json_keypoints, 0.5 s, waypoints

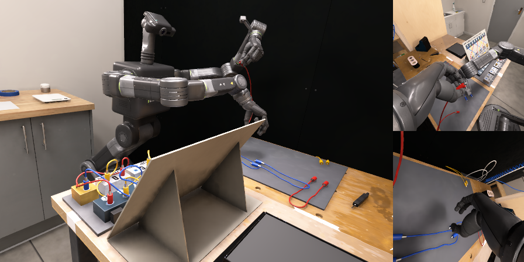R 584 53 982, 12 -17 -98, 83 56 0, 33, tips 15 23 124, 23 71 125, 6 71 125, -10 40 66, -21 39 60. L 458 147 1266, -35 -39 -85, -75 66 0, 9, tips 16 -34 124, 24 -59 125, 7 -57 126, -10 -43 56, -22 -42 51. Base. Camera 811 -949 1292, -43 84 -32, 87 48 8
{"right": {"points": [569.6, 73.6, 1099.4, 561.6, 38.0, 982.0, 605.7, 68.2, 982.0], "thumb": [14.6, 22.6, 124.1], "index": [23.5, 71.1, 125.2], "middle": [6.3, 71.2, 125.4], "ring": [-9.9, 40.2, 65.6], "little": [-21.4, 39.0, 59.5]}, "left": {"points": [500.2, 193.8, 1368.0, 446.8, 156.3, 1266.2, 468.7, 136.8, 1266.1], "thumb": [15.7, -33.8, 124.2], "index": [23.8, -58.9, 124.8], "middle": [6.6, -57.3, 125.6], "ring": [-9.8, -42.5, 55.8], "little": [-21.9, -41.9, 50.6]}, "base": [0.0, 0.0, 0.000]}

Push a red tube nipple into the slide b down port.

{"right": {"points": [514.1, 122.4, 1098.3, 495.7, 90.5, 981.0, 546.5, 106.2, 980.8], "thumb": [14.7, 22.5, 124.1], "middle": [6.3, 71.1, 125.3], "ring": [-9.9, 40.2, 65.7], "little": [-21.2, 39.0, 59.6]}, "left": {"points": [495.9, 233.0, 1355.2, 446.4, 191.6, 1253.5, 461.5, 178.5, 1253.4], "thumb": [16.2, -43.4, 120.9], "index": [22.8, -55.5, 123.9], "middle": [5.8, -51.5, 123.2], "ring": [-9.9, -42.8, 55.7], "little": [-21.2, -41.1, 51.0]}}
